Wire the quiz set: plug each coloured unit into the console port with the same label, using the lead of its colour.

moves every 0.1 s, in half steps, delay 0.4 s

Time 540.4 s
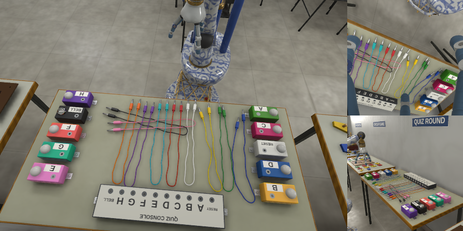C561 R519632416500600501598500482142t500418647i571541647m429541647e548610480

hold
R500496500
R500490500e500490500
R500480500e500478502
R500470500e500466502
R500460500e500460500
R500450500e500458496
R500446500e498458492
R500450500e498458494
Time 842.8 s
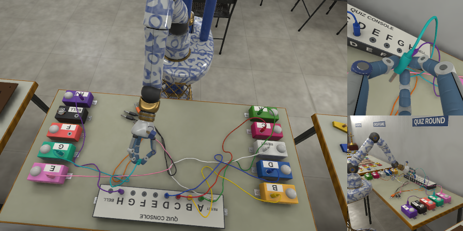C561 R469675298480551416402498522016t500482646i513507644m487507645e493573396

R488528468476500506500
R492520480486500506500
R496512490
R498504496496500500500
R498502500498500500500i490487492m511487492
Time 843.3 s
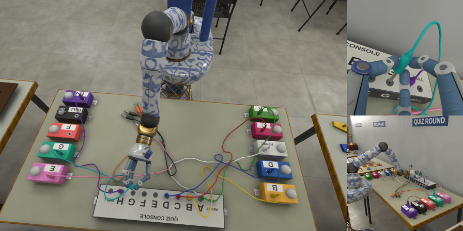C561 R465682279477523405403500524016t500482646i512507644m487507645e488595379

hold
hold
R496506502
R492512502498500502500
R490520502
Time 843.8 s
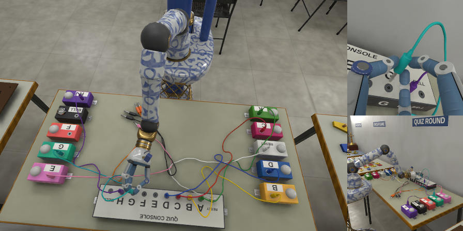C561 R464684277476518404403500524016t500482646i513507644m487507645e487602376

R492526502498500502500
R496524502
R498520500
R500516500t500519490i491487492m510487492
R500514500
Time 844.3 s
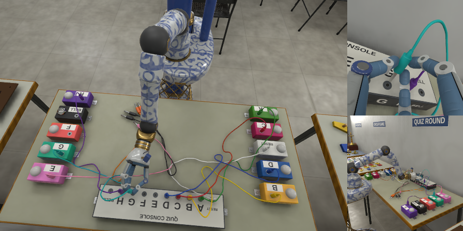C561 R462687277476517404403499524016t500481646i513507644m487507645e486604375

R500510500
R500508500
hold
hold
Ri492487493
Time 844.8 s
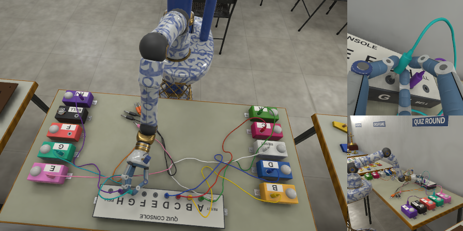C561 R462692277476516404403499524016t500481646i513507644m487506645e485609373

hold
Rt500525485i489485491m513485490
R502498504504500500500t500529481i484482486m518483485
R502498506506500498500i483482486m519482485
R502498508514500496500t500526484
R502500508522500494500
R502502506530500492500
R502506504534500492500
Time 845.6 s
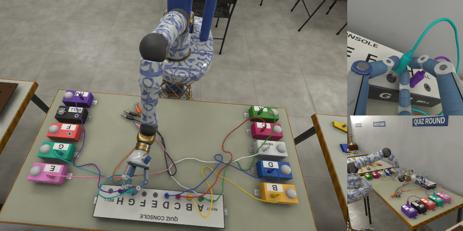C561 R462693277476517404403499524015t500482646i512507644m487507645e485609373

R502510504530500492500i486482488e510470512
R502512504524500494500e508482506
R500514504516500496500m514482486e504492504
R500510504510500496500i485482487m511482487e500496502
Rm508482489e500498502
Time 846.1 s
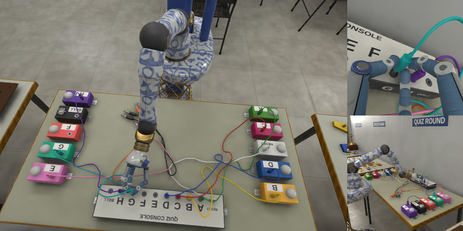C561 R462694278477538410403499524013t500482646i511507643m489506645e486601376

hold
hold
Rt500527483i485482487m507481489
R500500500500500500500
Rm506481489
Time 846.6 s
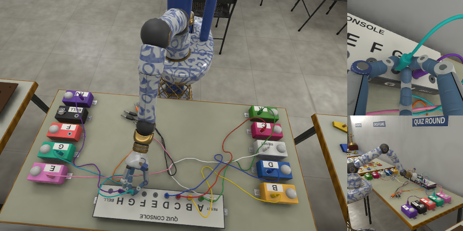C561 R462695278478546414403499524011t500482646i512506644m493506644e487599377

hold
Ri486482487m505481490
R500500500500500500500
hold
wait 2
Rt501526484i485483488m505483492
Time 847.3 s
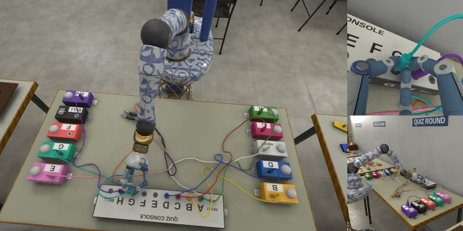C561 R462695278478545414403499524012t500482646i512506644m493506644e487599377

R500500502502500500500t500513494i493492496m504494497
R502504506504498500500t500499500i500499500m499500500
Ri501500500
R500504504504500500500t500499500i501500500m498501500
Rt500499499i501501499m497502500
Ri501500499
Rt500499499i501500499
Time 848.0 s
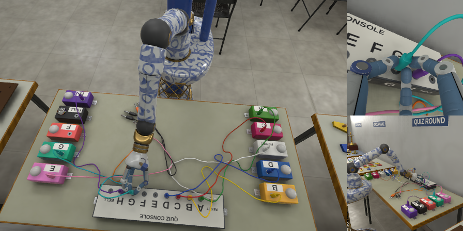C561 R462696278478546414403499524014t500480646i513507645m493506644e487599377

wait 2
R500498502t500501500
R498490500502500498500t500502500
R498478500506500496500
R500468500514500496500
R500458498524500494500t500501500
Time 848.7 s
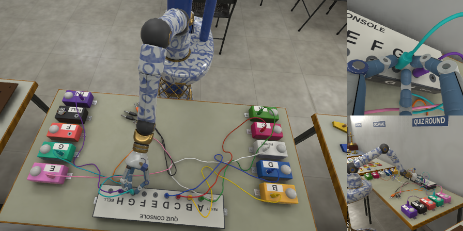C561 R462696278478547415403498524019t500478645i515508644m490508643e487599377

R500458498526500492500
R500466498524502492500t500498501i504503502m494501503
R504480496518502494500t500502501i500501503m498499503
R506490492510500496500
R504498492t500504501i497499501m502498501
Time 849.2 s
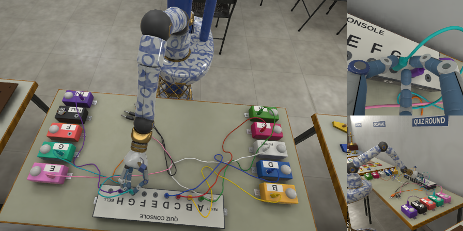C561 R462690278480556420403499524018t500479645i516508644m489508644e488593381

R502500496t500504500i495498500m504498500
R502500498t500505500i495497500m504498500
Rt500505500i495497500m504497500
R500502498t500505500i495497500m505497500
Rt500505500i495497500m500500499
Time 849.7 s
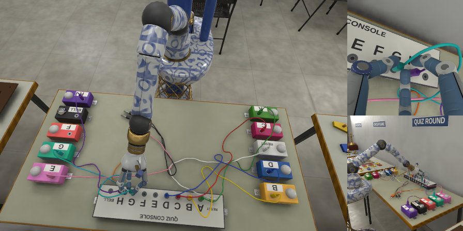C561 R463686277482567428403500524019t500482646i516509647m487508647e489590382

R500504498t500505500i495497500m499500500
R500508500t500505500i495497500
R500518500t500506500i494496499
R500528500t500501499i493496498
R500540500t500507496i490494494m507494496
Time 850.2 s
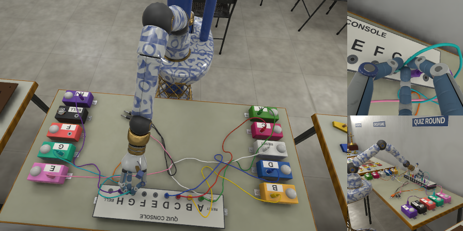C561 R463686277482567428403500524006t500489647i509505647m492506647e489590382

R500550498t500509495i486493492m509492495
R500544498t500511495i486493492m509492494
R498536500i485492492m508491495
R498536498t500512495i484492491m508490494
Rt500513494i482492490m508490494
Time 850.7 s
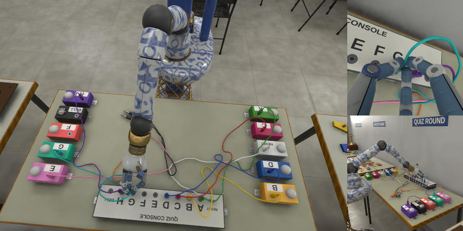C561 R463689277482566427403500524004t500490647i509504649m492508647e489592381

Ri481492489m509489493
Rt500514493i480491488
Rt500515492i479491487m511490492
R498528498t500511494i482493490m508492494
R498524498t500500497i494500495m498498498
R496516500t500489500i507507499m487504502
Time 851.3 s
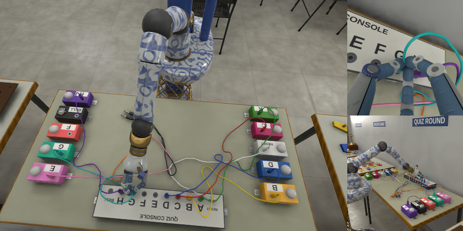C561 R463691277482565426403500524002t500491647i510502648m498508645e489594380

R496508500t500486501i510509500m484506503
R498498502t500486501i510510500m481507504
R500488508t500493500i507505500m482505503
R504486524t500498500i503502500m492500501
R507482540m499498500
R513476562504498502500t500501500
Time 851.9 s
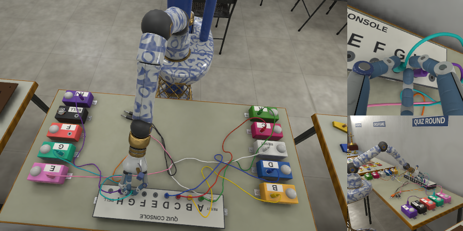C561 R463692277482567428403500524020t500480647i516509646m489512645e488594380

R517472580510494506500
R515474586518488512500
R511478584524484516500
R507486574530482518500
R503492560532482520500
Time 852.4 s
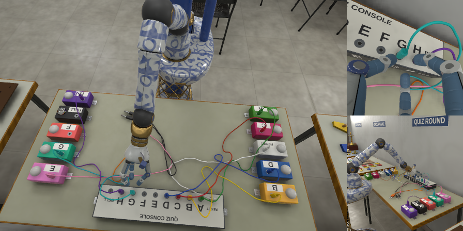C561 R465687287482568429403499523032t500477647i521512646m479512647e489586385

R501496552532482518500
R501498550534482518500
R499498550534482516500
R499498550534480514500
R497498552534478510500e486488518
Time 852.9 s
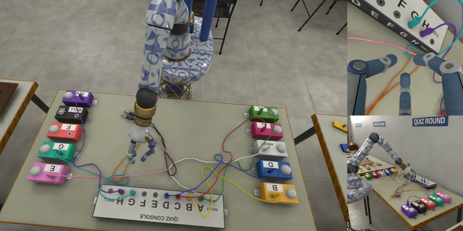C561 R467683307480579442402480506031t500477647i521512646m479512646e496574395

R497498552532476504500e472488520
R497498552530474500500e466490522
R497500552530472496500
R497504552528470494500
R497508550526468490500
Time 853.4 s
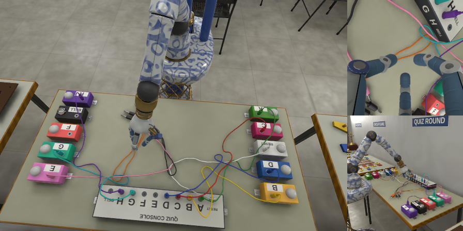C561 R467683321479591463407470480031t500477647i521512646m479512646e499570400

R497520550524468490500
R497536550524468492500
R497548550524468494500
R499556552524468496500
R499558546522472498500
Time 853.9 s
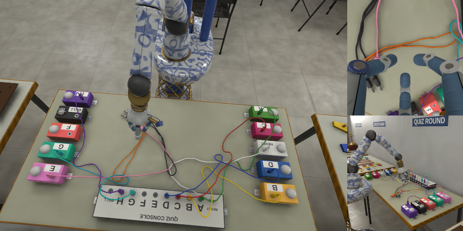C561 R467684335490598482415482450031t500477647i521512646m479512646e490568405

R501556538518478502500
R502544524512486502500
R502530512
R498516504502498500500
hold
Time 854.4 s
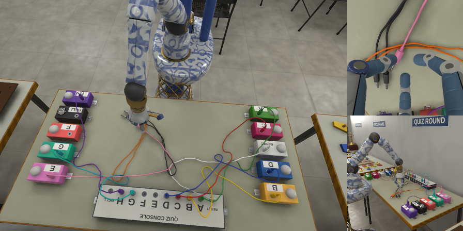C561 R466698349496600501432498427031t500477647i521512646m479512646e482573401

hold
R500498500
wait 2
R494504502500500502500
R486508502500498502500
R480516504
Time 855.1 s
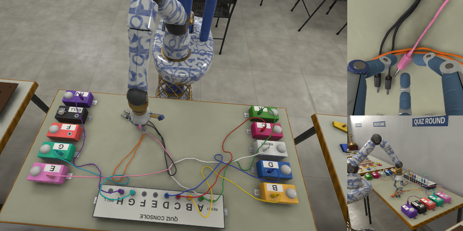C561 R467703351495600505436500423031t500477647i521512646m479512646e481576397

R478524504500496500500
R484528502
R492524500
R498518502
R500512500t500503500i498498500m503498500
R500506500t500509500i493496500m507496500
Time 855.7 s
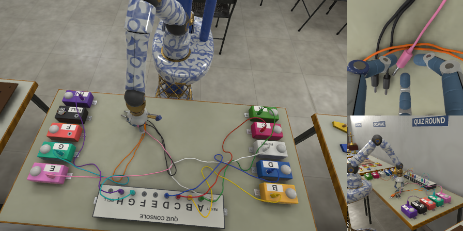C561 R463707352494600505437500422031t500477647i521512646m479512646e479578396

Rt500512500i490494500m510494500
R500504502t500503500i495497500m505497500
Rt500505496i493496495m507495495
Rt500512492i485491490m515490489
Rt500517490i481489487m519488486
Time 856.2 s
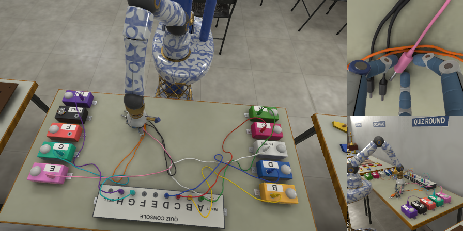C561 R462711352494600504438500422026t500480647i519511646m482511647e478581394

Ri484490490m517489489
Rt500517492m517488490
Ri486490492m516488490
hold
hold
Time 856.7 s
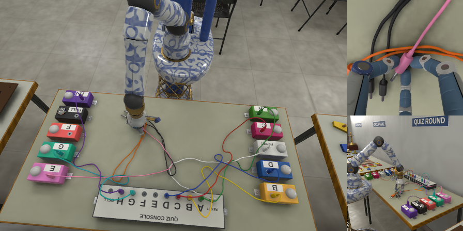C561 R462711352494600504438500422017t500482646i513509644m487509645e478581394

R498490500
R500476500i487489492m515487490
R502450500
R504428494496502502500t500518491
R508412480492510504500
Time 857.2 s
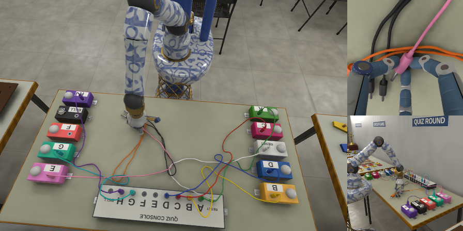C561 R462711352494600505438500422016t500482646i513508644m487509645e478581394

R514406464488518504500e527458540
R521406446482522506500
R525412436478526508500
R529424432476528510500t500518490i488489492m514486490
R529436430474528512500
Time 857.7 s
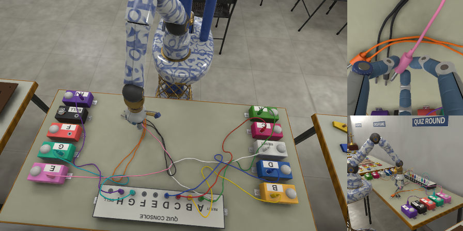C561 R463697350493600502435497424016t500482646i513508644m487508645e482573401

R529452430472526514500
R531468430470524514500
R531484426468520512500i488488492
R531496424466518510500
R531502420464514506500
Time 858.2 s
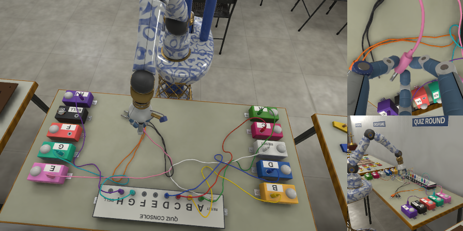C561 R469675333484597485421478443017t500482646i513508644m487508645e493566407

R531502420462508499500i489489493m513486491
R527502424460502491500
R523502430462496487500
R517504440464494484500
R511506452464492480500
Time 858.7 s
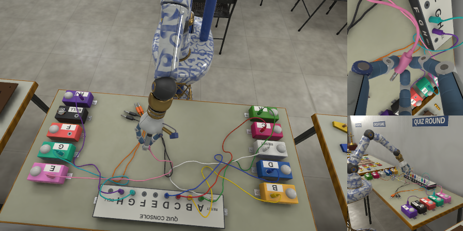C561 R476671313470588462415458468016t500482646i513507644m487508645e506568402

R506508464466490478500
R502510472468490476500
R498514478470490474500t500519490i490489494m512486491e454520481
R494516480470492474500e454526477
R496520482470492474500
